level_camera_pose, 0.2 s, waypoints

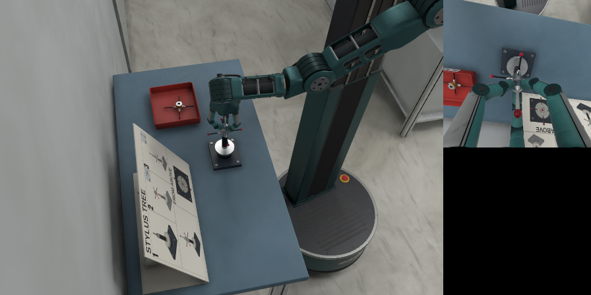R 19 1085 886, 0 100 0, -18 0 -98, 13, tips 0 -15 152, 14 8 152, -12 7 152. Base. Camera 1254, 1 81 59, 100 -1 0
R505771471500600500482500402013t500500500i500500500m500500500 B500500500

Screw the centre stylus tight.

R505771471501600500563499423026t500493500i505503500m493504500 B501500500
